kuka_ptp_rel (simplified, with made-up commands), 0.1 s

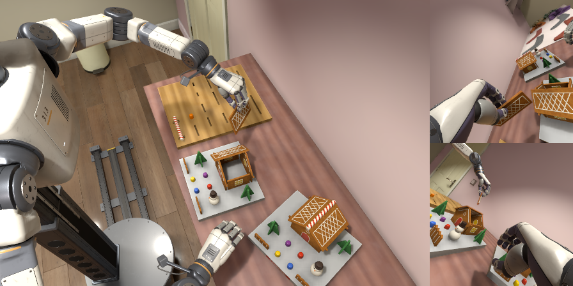R joints -3 51 -26 95 -27 25 67, 490 -228 111, 46 49 -74, 52 53 67, 30, tips 15 24 124, 21 69 126, 4 69 125, -12 70 122, -27 72 109. L joints 51 52 -64 101 62 -34 5, 603 159 224, 24 -19 -95, -71 63 -30, 1, tips 16 -40 125, 22 -58 125, 5 -56 124, -10 -40 66, -22 -39 60. Torso joints 889. Base. Camera 463 -589 1070, 4 59 -81, 98 -16 -7

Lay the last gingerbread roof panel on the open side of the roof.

R: GRIP(30.2)
L: PTP_REL {A1 0.57, A2 -0.84, A3 -0.95, A4 -1.30, A5 7.48, A6 1.68, A7 -8.72}
L: GRIP(0.5)
